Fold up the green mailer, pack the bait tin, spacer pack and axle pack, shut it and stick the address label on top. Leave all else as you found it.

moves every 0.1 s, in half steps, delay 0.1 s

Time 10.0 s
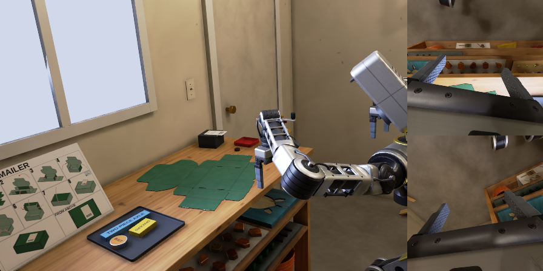C516 R684624611500600500421500438110e752575589 L546624515500600500421500438110e552591447

hold
R500496500 L500496500
R500484500e500484500 L500484500e500484500
R500468500e500466500 L500468500e500466500
R500454500e500454500 L500454500e500454500
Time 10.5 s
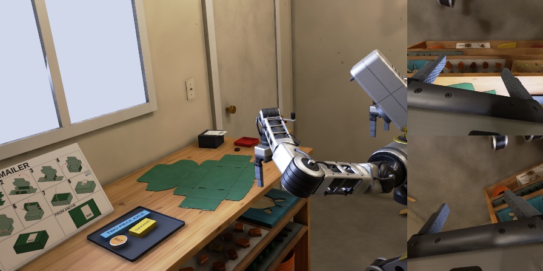C516 R684622611500600500421500438110e752574589 L546622515500600500421500438110e552590447

R500446500e498452498 L500446500e500450502
R500446500e498452498 L500448500e500452502
R500452500e500454498 L500452500e500456500
R500460500e500458500 L500460500e500458500
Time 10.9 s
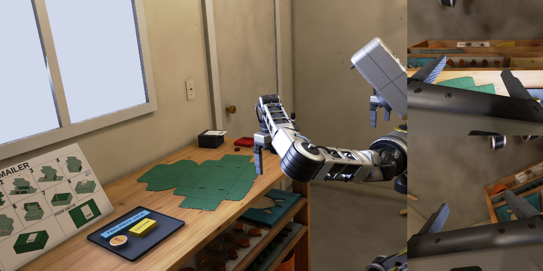C516 R684611611500600500421500438110e752564588 L546611515500600500421500439110e552580447

R500462500e500460502 L500462500e500460500
R500460500e500460502 L500458500e500458500
R500460500e500458500 L500458500e500458500
R500468500e502462502 L500468500e500462498
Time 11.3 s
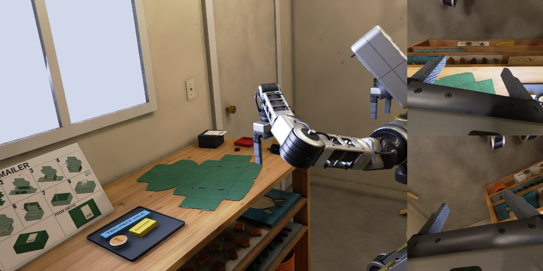C516 R684602611500600500421500438110e752555588 L546602515500600500421500438110e552571447

R500482500e502476502 L500484500e498476498
hold
hold
hold
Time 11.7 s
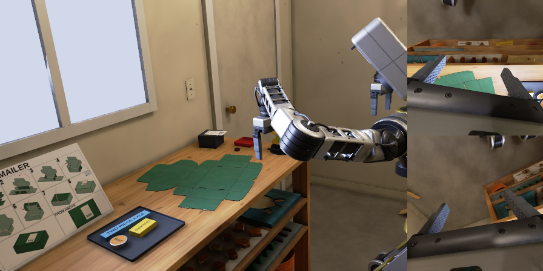C516 R684599611500600500421500438110e752549589 L546599515500600500421500438110e552566447

hold
hold
B500500504
B499500513
R500500500 B498500524
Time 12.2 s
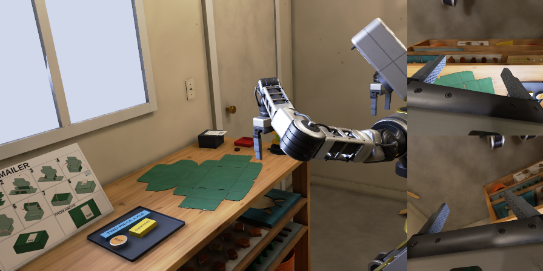C516 R683599611500600500422500438110e752549589 L546599514500600500422500438110e552566446

L500500498 B496500536
R498500500 B495500547
L500500498 B495500556
B494499564
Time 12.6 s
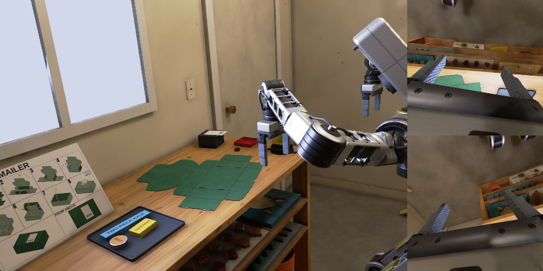C516 R672599611500600500429500429110e744549596 L547599499500600500429500429110e559566434

L500500498 B493499571
B493500576
B493500579
R498500500 L498500500 B493499580
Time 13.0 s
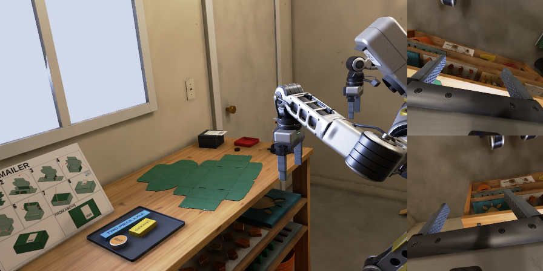C516 R651599608500600500446500416110e726549608 L553599472500600500446500416110e578567412

B493499579
B493500576
B493500572
B494500567
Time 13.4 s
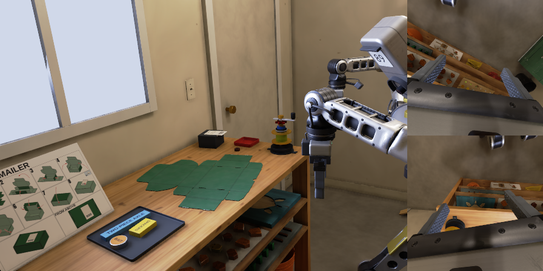C516 R630599599500600500467500406110e702549617 L566599444500600500467500406110e604567392

B494499559
B495499550
L500500502 B496500540
B498500529
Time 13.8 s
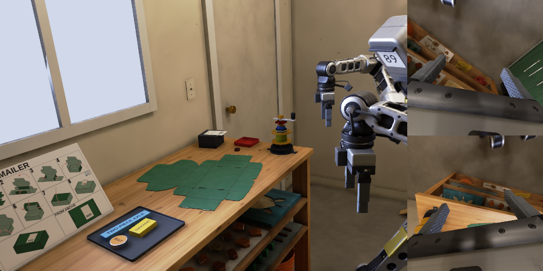C516 R618599591500600500481500402110e684549620 L578599429500600500481500402110e627567381

R500500500 L498500502 B499500517
R502500502
hold
hold
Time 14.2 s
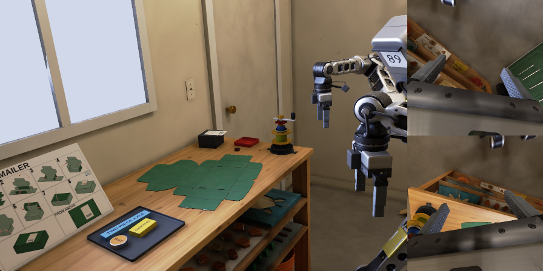C516 R613599588500600500487500401110e677549620 L583599423500600500487500401110e635566379

hold
hold
B504500501
B513500502
B526500504
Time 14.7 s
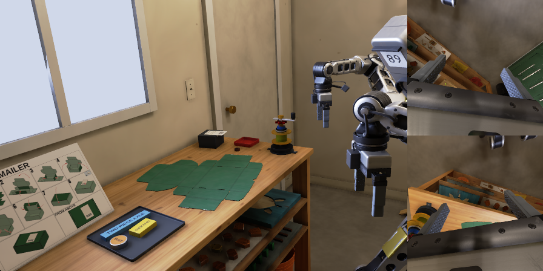C516 R613599588500600500487500401110e677549621 L582599423500600500487500401110e634566379

B538500507
B548500509
B556501510
B562501510
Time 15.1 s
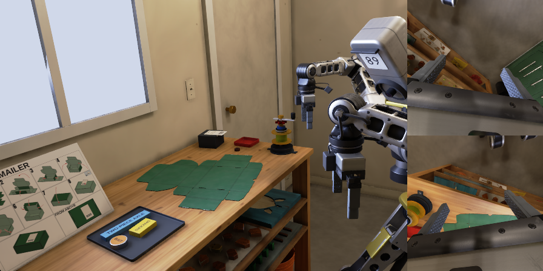C516 R594599589500600500489500401110e661549622 L567599424500600500489500401110e622566380

B565501511
B566500511
B565500511
B561501511
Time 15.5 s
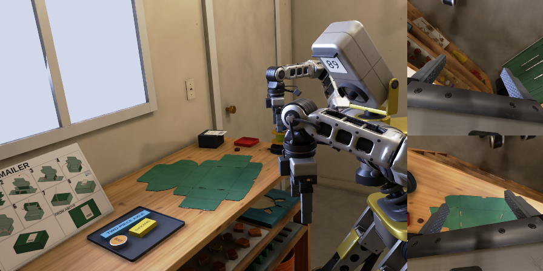C516 R563599589500600500492500400110e630549625 L542599423500600500492500400110e599566381

B554501510
B546501508
B536500506
B525500505
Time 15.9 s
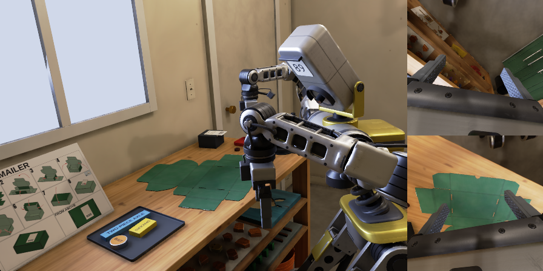C516 R539599589500600500495500400110e602549626 L521599422500600500495500400110e579566382

B513500503
B504500497
B499500486
B499500472
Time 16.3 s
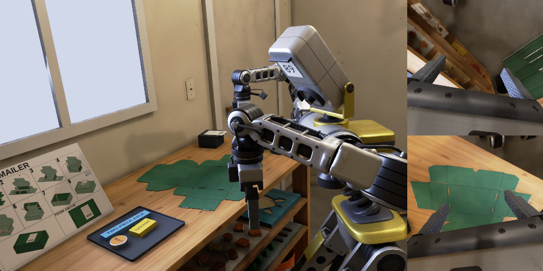C516 R534599589500600500495500400110e594549627 L516599422500600500495500400110e572566382

R500500502 L498500502 B500500459
R500500502 B501500447
R502500502 B500500437
B500500430
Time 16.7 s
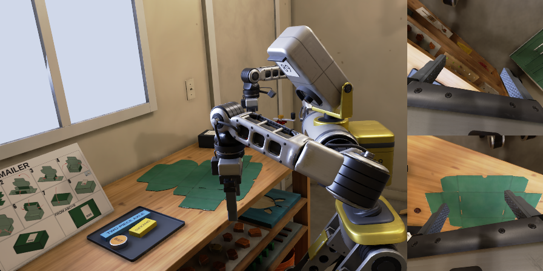C516 R543599596500600500485500401110e608550627 L508599432500600500484500401110e559566386

L500500502 B500500426
B501500424
B500500424
B500500428
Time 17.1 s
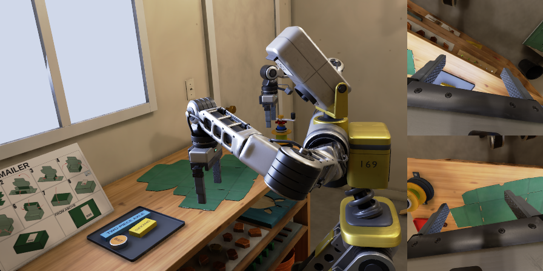C516 R567599608500600500461500408110e634550623 L493599458500600500461500408110e534566398

B500500434
B500500443
L500500498 B500500454
B500500466
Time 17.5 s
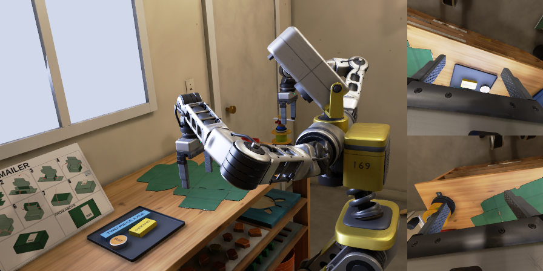C516 R586599613500600500445500417110e656550614 L485599479500600500445500417110e514565414

B500500479
R498500500
L500500498
R498500500
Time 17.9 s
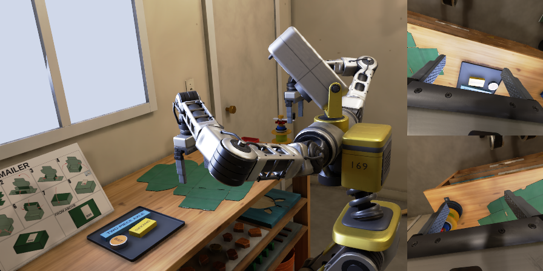C516 R592599613500600500440500420110e664550610 L484599485500600500440500420110e508566420

hold
hold
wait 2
R496500506502498504500
R491498512506496508500
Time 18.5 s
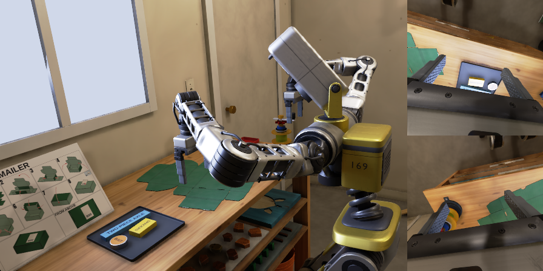C516 R591599613500600500440500420110e663549610 L484599484500600500440500420110e508566420

R485496519509494513500e508504496
R478494527513492517500e512504495
R474488535515490523500e516510495
R470484542520486527500e520516495
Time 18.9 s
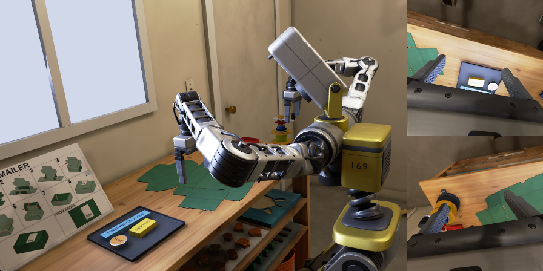C516 R588598617491599506444500417110e665551610 L484599484500600500440500420110e508566420

R465478548526482530500e520518495
R461470554530480532500e522522497
R457458558536478536500e522526497
R456448562544476539500e524532497
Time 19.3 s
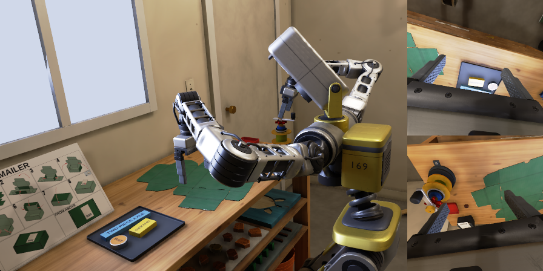C516 R581593627469593521454504411110e669554609 L484599484500600500440500420110e508566420

R456434562550472537500e522532497
R457422558556470537500e520534499
R459408554564470536500e522538501
R463396544572468536500e516540503
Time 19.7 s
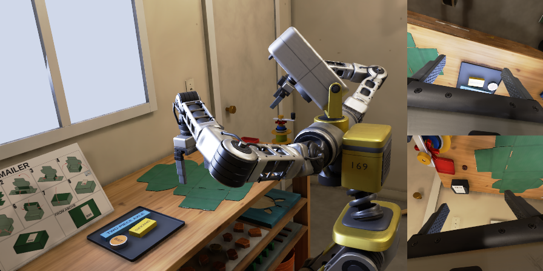C516 R572580640440569540469526409110e674561609 L484599484500600500440500420110e508566420

R468384536578468534500e514542505
R474376527586470531500e507546510
R481374521597474528500e501546514
R487376513607480524500e493550520
